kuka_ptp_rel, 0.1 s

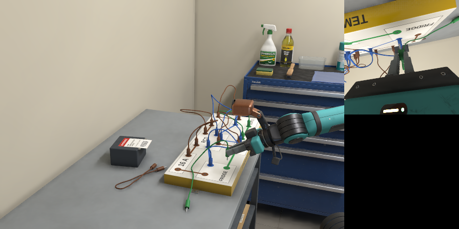R joints 1 -36 138 -44 25 51, 481 -68 109, 82 -30 -48, 34 94 0, 12. Base. Camera 721 1123 703, -3 -93 -35, -100 4 -1

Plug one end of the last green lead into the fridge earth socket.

GRIP(0.1)
